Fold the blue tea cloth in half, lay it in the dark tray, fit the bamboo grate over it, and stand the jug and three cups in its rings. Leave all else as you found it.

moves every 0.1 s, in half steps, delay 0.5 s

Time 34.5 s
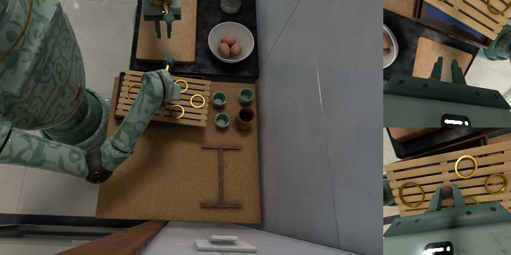C572 R487708345500595532600500498025e444692281 L487692390501599484400499492022e464669460

R497506503
hold
hold
hold
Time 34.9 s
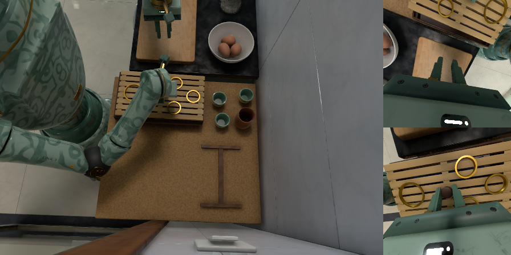C572 R484716349499594533600500503025e439697285 L487692390501599484400499492022e464669460

hold
hold
R499498498
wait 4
R499504502e494506510
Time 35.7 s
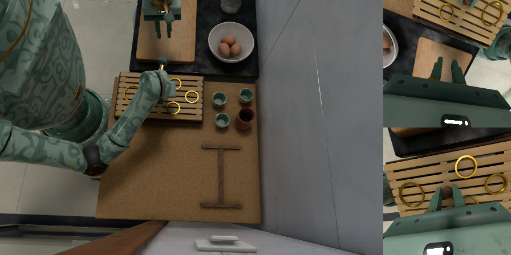C572 R484718349499595533600500503025e439698285 L487692390501599484400499492022e464669460

R499508502
R499510502498500499500
R498510501
R498510501500500500500
R499510498
R499512498
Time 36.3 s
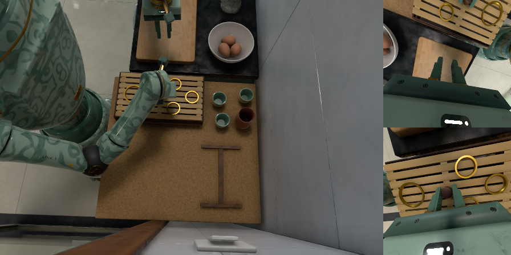C572 R484719350498595533600500503025e438699287 L487692390501599484400499492022e464669460

R499498498
hold
hold
R498498501
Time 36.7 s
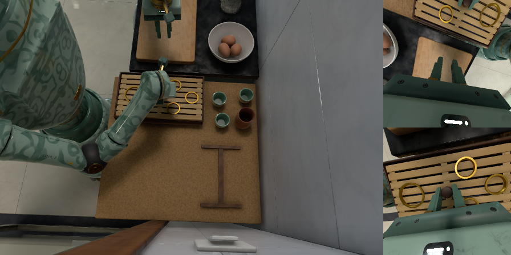C572 R484721350499595532600500503025e437699287 L487692390501599484400499492022e464669460

hold
hold
hold
R499498502
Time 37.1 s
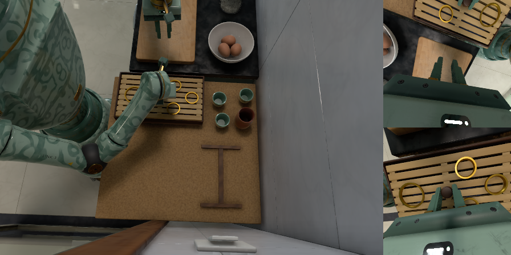C572 R484721350499595532600500504025e437699287 L487692390501599484400499492022e464669460

R499498504
R499502502504500499500
R498506501508500500500
R499508498508500500500
R499508498508500500500
R499506498
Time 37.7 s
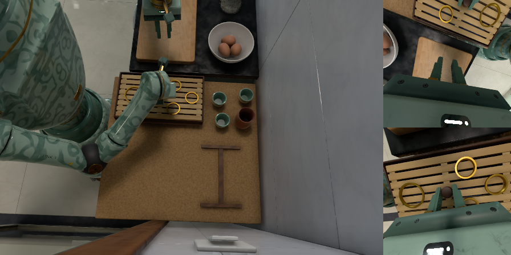C572 R484721350499595532600500503025e437699287 L487692390501599484400499492022e464669460

hold
hold
R500498500500500500500
hold
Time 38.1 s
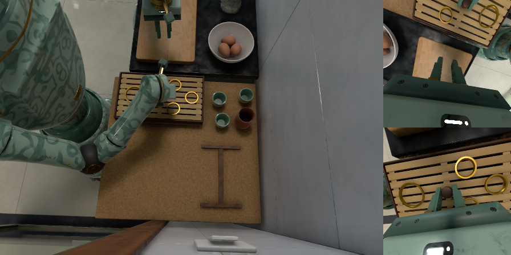C572 R484722351499593537600500503025e434702287 L487692390501599484400499492022e464669460

hold
hold
R500500500500500500521
hold
hold
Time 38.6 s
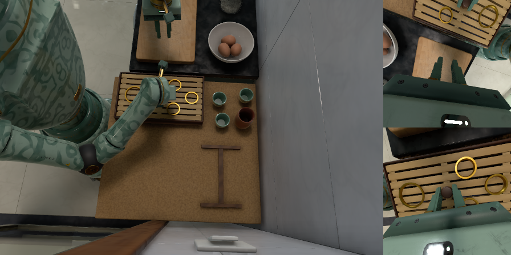C572 R484722351499592538600499504025e434702287 L487692390501599484400499492022e464669460

hold
R498498499 L500500500500500500540
R497482490 L511504489500492500540
R500462477498500501540 L527512476500482500540
R509456456496504501540 L542518464500472500524
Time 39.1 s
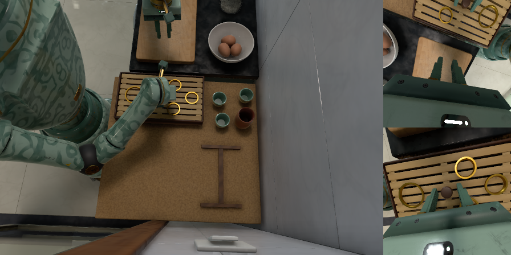C572 R484722351499592538600499504046e434702287 L487692390501599484400500492022e464669460

R518462435494506500532 L551524458500466500500
R526476419491508498500e510476446 L556526454502464499500e529522445
R531490407491510498500e501482448 L556526452501462498500
R534496402489512499500e499484449 L556526452499462498500
R534498402489512499500e499482451 L556528454499462498500
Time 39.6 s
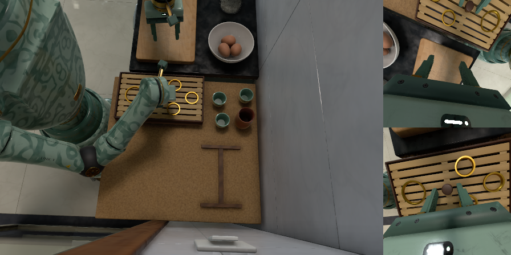C572 R484718348499593538600499504058e436700284 L490693387501599484401499486062e466669457

R536498402489512499500e498480455 L558528454501462498500
R536496402489512499500e498480459 L558526454501462498500
R534498402487512499500e497482464 L556526452499460498500
R533498404487512499500e498484468 L556526454499460498500
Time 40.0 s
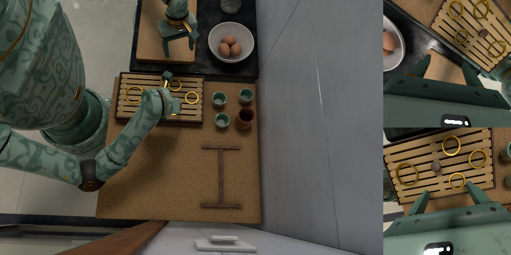C572 R489713332502594533600498498090e438695273 L501699378505599486408499461076e472673446

R529496420491510498500 L556526454499462498500
R521498439493508498500 L556526454499462498500
R513498463 L556526454499462498500
R503498487498502499500 L554526455501464498500
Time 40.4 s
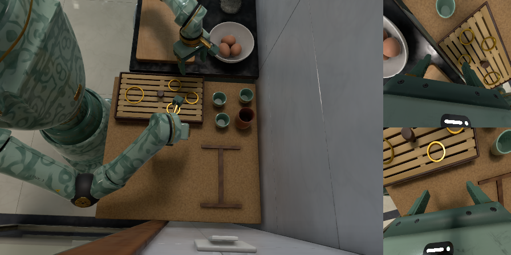C572 R497713308506597524599497488090e437690261 L515705366509599489425500434076e477677429

L548520461501468498500
L536514470499476498500
L521508484499486496500
hold
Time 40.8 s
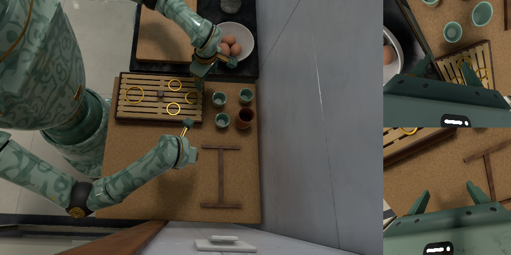C572 R502713292508598518598496481090e437688257 L527711356511599492446499416076e480677414

hold
hold
R500500500
hold
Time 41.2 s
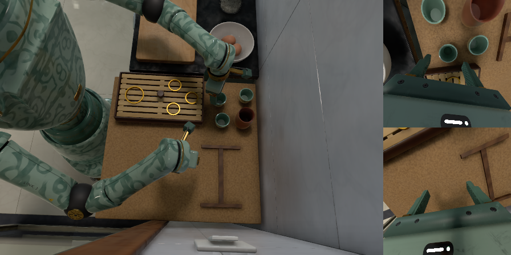C572 R503712291508598517598495481090e437688256 L536715348512599495465500406076e481675403

hold
hold
hold
L502522499
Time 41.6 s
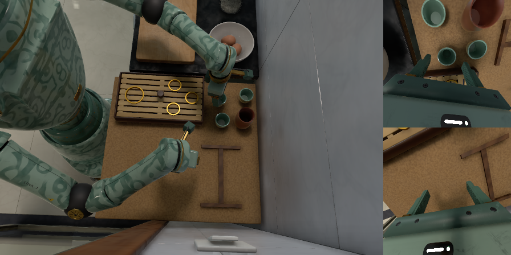C572 R503713291508598517598495481090e437688257 L537716348514599495466500406076e481675403

L505546497499500502500
L505554497
L506546498500498500500
L502528499
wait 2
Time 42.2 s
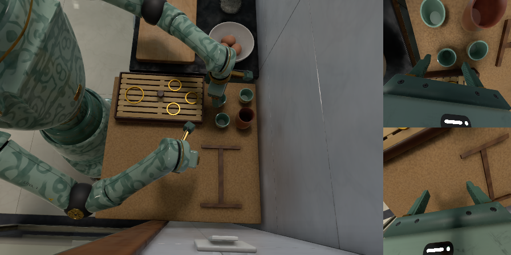C572 R503713291508598517598495481090e437688257 L537719348514599495466500406076e480675403

L501498502500500500470
hold
hold
hold
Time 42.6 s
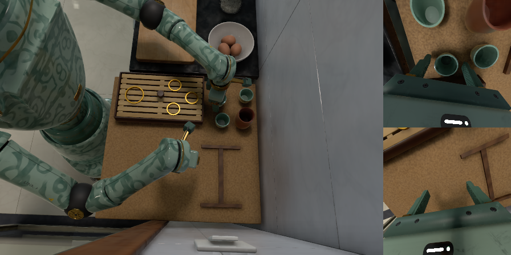C572 R503713291508598517598495481090e437688257 L538727347513599495467500406076e479678400

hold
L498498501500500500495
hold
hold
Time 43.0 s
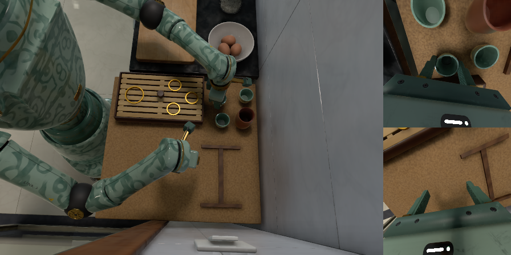C572 R503713291508598517598495481090e437688257 L538727347513599495467500406051e479678400

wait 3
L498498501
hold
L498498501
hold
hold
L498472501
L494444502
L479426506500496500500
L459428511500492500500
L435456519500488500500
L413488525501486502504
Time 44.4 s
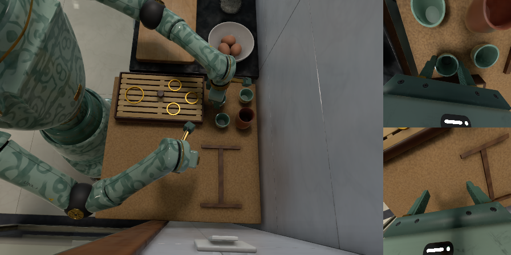C572 R503713291508598517598495481090e437688257 L538725347513599495467500406050e479677401

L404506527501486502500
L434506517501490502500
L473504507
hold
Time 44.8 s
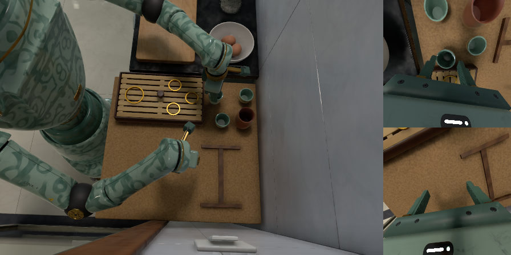C572 R503713291508598517598495481090e437688257 L532712349514599495470499405046e480676405

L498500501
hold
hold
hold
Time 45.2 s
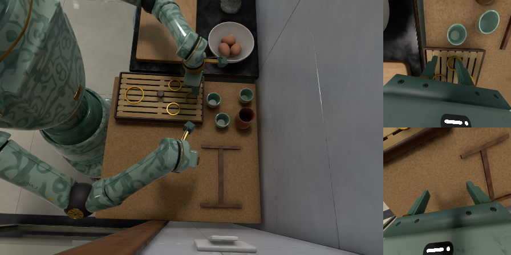C572 R503713291508598517598495481090e437688257 L516713354515599496479499402046e478680418

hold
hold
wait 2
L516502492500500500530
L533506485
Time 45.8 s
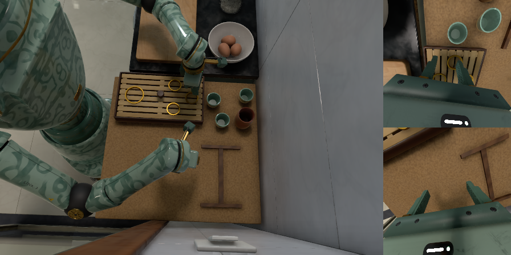C572 R503713291508598517598495481090e437688257 L516713354514599496479499402046e478680418

L548508479
L555508475
L550506477500500500500
L537504482
L518500491
L506500498
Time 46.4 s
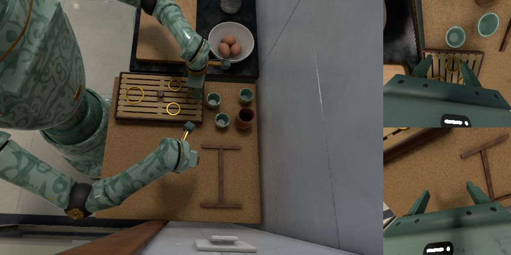C572 R503713291508598517598495481090e437688257 L520714352513599496479499402076e478680415

hold
hold
hold
L504522499502500499500
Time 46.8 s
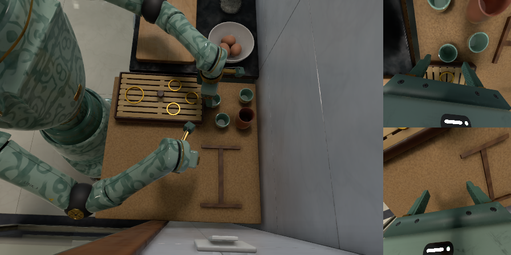C572 R503713291508598517598495481090e437688257 L531715347512599497479499402076e480677404

L508546500
L508556500
L508550500500498500500
L504530499
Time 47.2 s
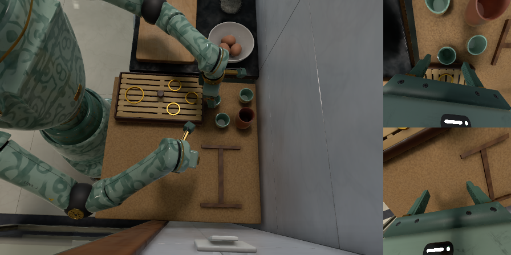C572 R503713291508598517598495481090e437688257 L531715347513599496479499402076e480677405

hold
hold
L500498500500500500470
hold
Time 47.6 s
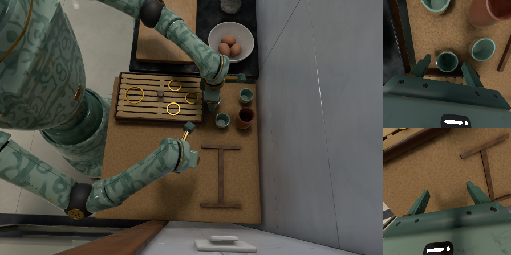C572 R503713291508598517598495481090e437688257 L533725347513599497479500402076e478679403

hold
hold
hold
L498498501500500500495
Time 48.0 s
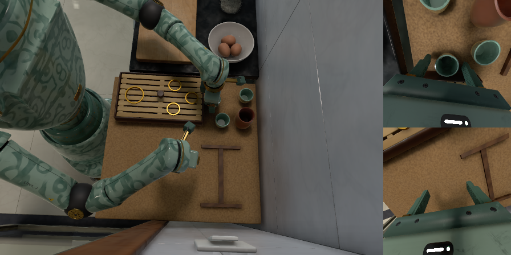C572 R503713291508598517598495481090e437688257 L533727347513599498480500402076e478680402

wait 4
L500474500
L500446500
L496428501
L487426506500498500500
L455454516500492500500
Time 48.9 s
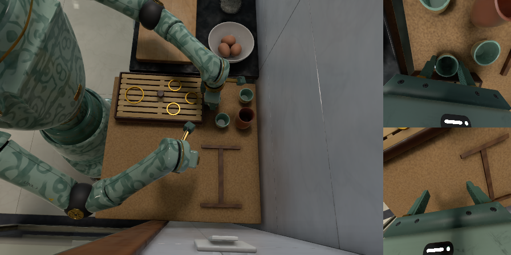C572 R503713291508598517598495481090e437688257 L533727347513599498480500402051e478680402

L424484526500488500500
L407502533502488501500
L403506534501488504500
L401508534501488504500e486510564
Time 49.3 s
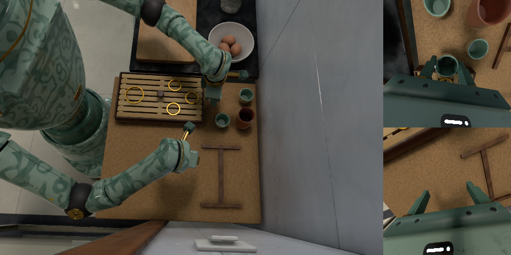C572 R503713291508598517598495481090e437688257 L532714347513599497480500402051e480676404

L405508531501488502500
L420506527501490502500
L439504520501492504500
L466504511
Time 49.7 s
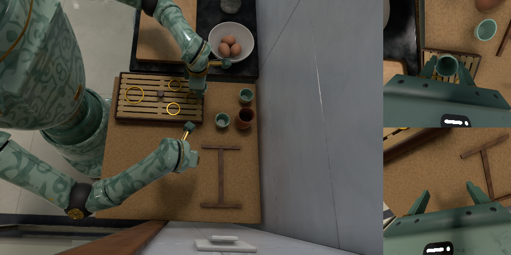C572 R503713291508598517598495481090e437688257 L514713354514599499488500401051e478679418

hold
hold
hold
hold
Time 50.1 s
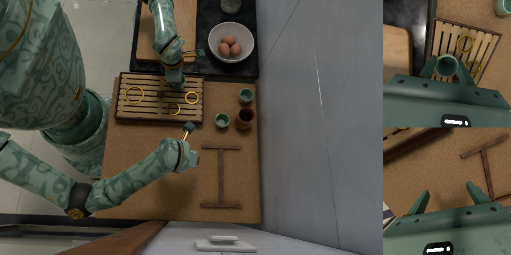C572 R503713291508598517598495481090e437688257 L499714359514599499495500400051e476680427

L500506500499500498500
L500512500
L500516500
L500514500
hold
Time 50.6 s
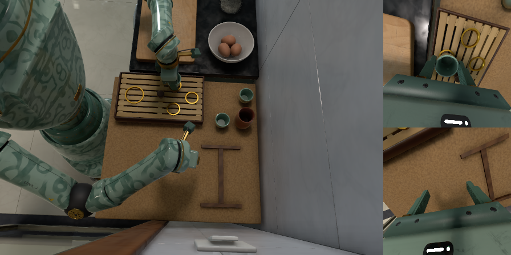C572 R503713291508598517598495481090e437688257 L496714360513599500496501400051e476679429

L498502501
hold
hold
L500498500
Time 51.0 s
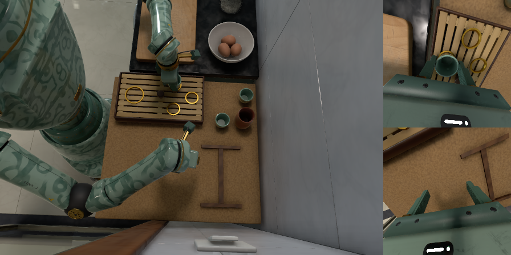C572 R503713291508598517598495481090e437688257 L497718360513599500496500400051e475682429

hold
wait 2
L498500501500500500517
hold
hold
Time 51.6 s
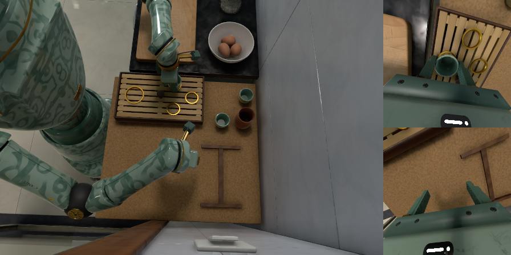C572 R503713291508598517598495481090e437688257 L497718360513599500496500400051e475682429

hold
L500498500
L501478498
L506450492499500498508
L526450474501498489500
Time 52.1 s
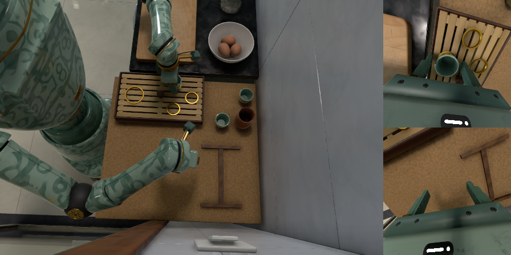C572 R503713291508598517598495481090e437688257 L497718360513599500496500400068e475682429

L550470456503492479500e517490448
L571490438501490471500
L581498429502490467500
L583502429503488464500
L579504432503488464500
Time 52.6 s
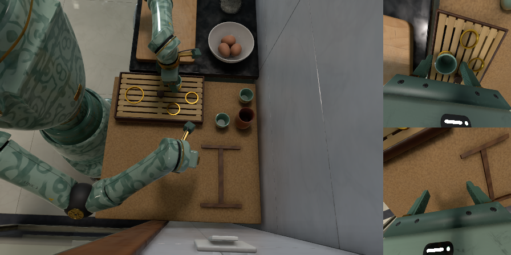C572 R503713291508598517598495481090e437688257 L498713359514599500496500400075e477678428

L576514434502490467500
L574528435500492469500
L566534443499494473500
L552532453500496477500
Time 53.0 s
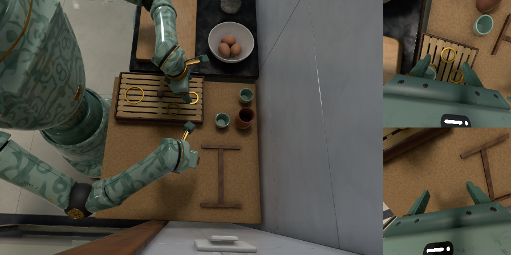C572 R503713291508598517598495481090e437688257 L511709347532595502503502400076e480677414

L530520473500498484500
L510508489
L502502499
hold
